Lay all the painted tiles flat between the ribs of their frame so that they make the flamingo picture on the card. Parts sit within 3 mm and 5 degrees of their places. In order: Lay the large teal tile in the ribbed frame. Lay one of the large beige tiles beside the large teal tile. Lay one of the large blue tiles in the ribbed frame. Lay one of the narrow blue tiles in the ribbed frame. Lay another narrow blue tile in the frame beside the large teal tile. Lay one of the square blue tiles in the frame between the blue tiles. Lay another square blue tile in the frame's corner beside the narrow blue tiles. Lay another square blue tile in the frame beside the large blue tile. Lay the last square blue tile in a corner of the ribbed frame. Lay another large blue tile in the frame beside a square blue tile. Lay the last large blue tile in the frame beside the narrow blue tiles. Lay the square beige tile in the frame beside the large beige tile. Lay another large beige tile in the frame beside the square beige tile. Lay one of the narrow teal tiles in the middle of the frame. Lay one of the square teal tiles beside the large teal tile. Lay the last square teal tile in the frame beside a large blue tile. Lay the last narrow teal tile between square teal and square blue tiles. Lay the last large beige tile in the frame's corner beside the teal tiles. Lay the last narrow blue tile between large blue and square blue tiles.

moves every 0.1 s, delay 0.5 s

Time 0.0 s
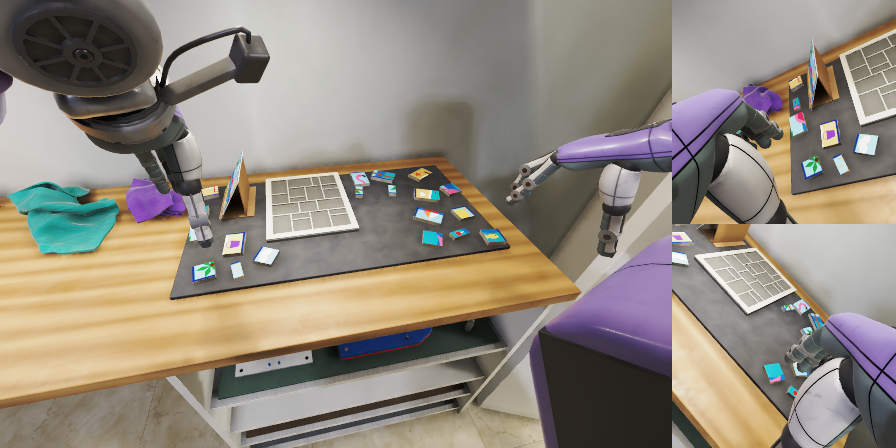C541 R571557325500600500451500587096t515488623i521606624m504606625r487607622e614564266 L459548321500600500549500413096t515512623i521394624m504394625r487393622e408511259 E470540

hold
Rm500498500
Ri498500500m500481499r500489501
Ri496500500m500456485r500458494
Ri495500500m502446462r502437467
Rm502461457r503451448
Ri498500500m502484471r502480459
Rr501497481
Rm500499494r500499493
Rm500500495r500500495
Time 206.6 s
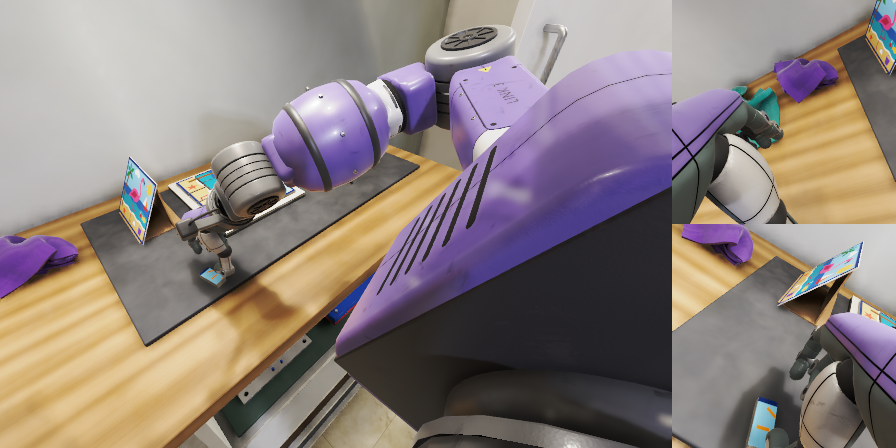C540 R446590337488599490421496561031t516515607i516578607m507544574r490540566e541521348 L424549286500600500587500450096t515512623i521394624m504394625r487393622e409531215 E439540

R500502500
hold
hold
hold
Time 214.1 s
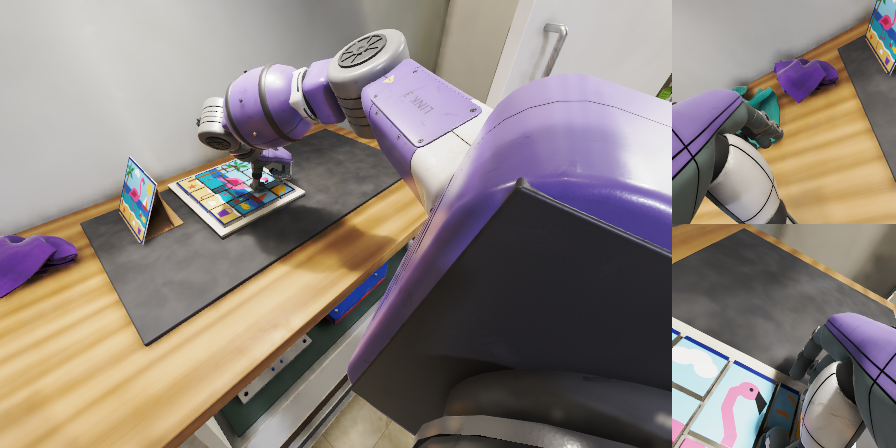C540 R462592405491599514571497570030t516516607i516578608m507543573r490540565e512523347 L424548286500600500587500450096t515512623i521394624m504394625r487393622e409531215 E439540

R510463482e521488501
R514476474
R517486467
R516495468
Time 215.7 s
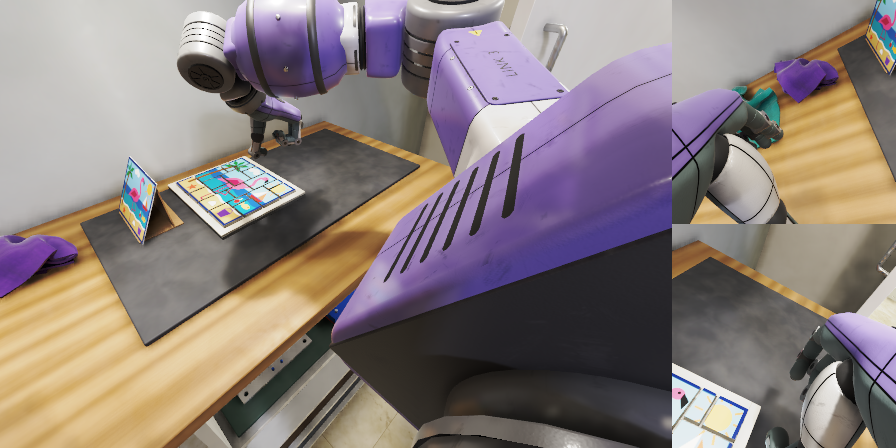C540 R471563387491599514571497570030t516516607i516578608m506543574r490540566e531511347 L424548286500600500587500450096t515512623i521394624m504394625r487393622e409531215 E439540

hold
hold
hold
hold
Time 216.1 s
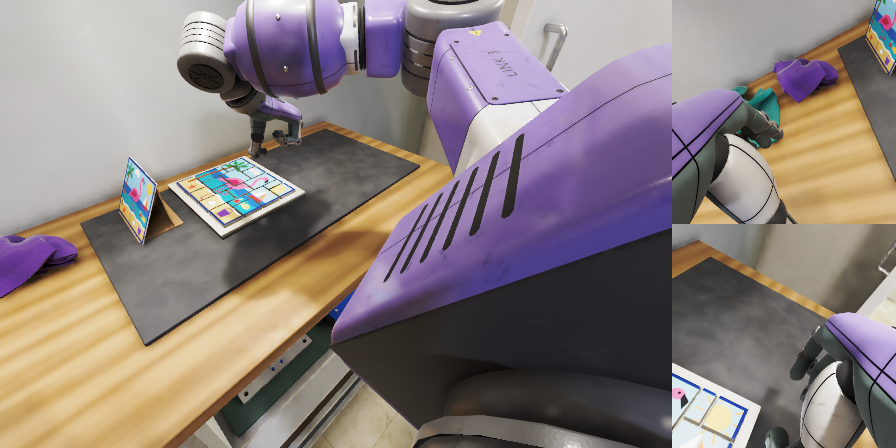C540 R471563387491599514571497570030t516516607i516578608m506543574r490540566e531511347 L424548286500600500587500450096t515512623i521394624m504394625r487393622e409531215 E439540

done
